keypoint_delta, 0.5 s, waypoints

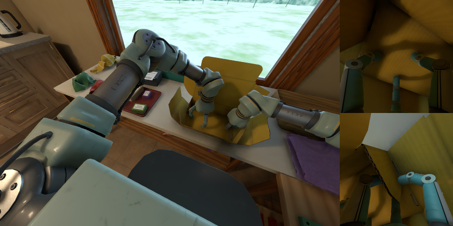R 335 513 363, 13 95 27, 9 26 -96, 0, tips 0 -7 132, 9 7 132, -5 1 132. L 172 506 399, 0 100 0, 82 1 57, 73, tips 0 45 146, 38 -22 146, -39 -22 146. Base. Head 23 49. Camera 523, 0 75 66, 100 0 0

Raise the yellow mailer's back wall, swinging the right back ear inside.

R501503501499498506500501494t500514488i482487483m519491481 L498511500505500502497502497t500500500i503498502m498499502 B500500500 E500500
